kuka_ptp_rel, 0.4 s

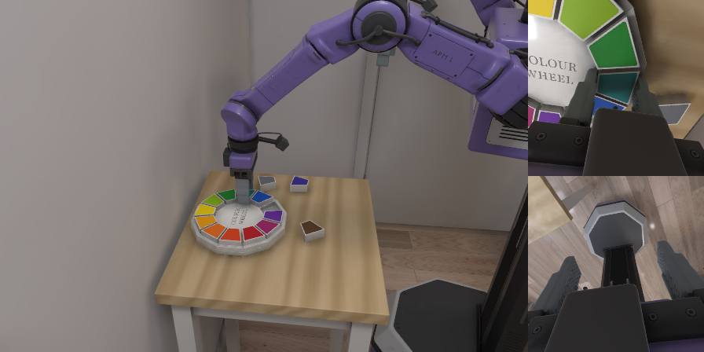R joints 141 31 71 116 102 98 -136, 355 -55 293, 0 0 -100, 0 -100 0, 94. L joints 121 12 2 75 3 -55 29, 590 323 37, 0 0 -100, 27 -96 0, 44. Torso joints 697. Camera 204 1088 606, 34 -78 -52, -92 -40 -1

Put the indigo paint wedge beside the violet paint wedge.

L: PTP_REL {A1 1.30, A2 -0.02, A3 -0.10, A4 0.67, A5 0.18, A6 -0.74, A7 0.30}
L: GRIP(57.7)
